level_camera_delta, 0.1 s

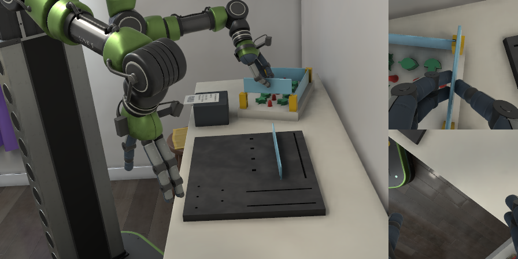R -129 442 756, 0 100 0, 63 0 -78, 126, tips 0 -75 146, 12 74 147, -12 74 147. L 176 533 1435, 47 88 -10, -34 8 -94, 0, tips 0 8 144, 12 -7 146, -12 -7 146. Base. Camera 656, -4 42 90, 99 11 0

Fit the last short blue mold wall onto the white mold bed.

R500500500 L500501502504499499501t500480489i500520490m500518491 B500500500
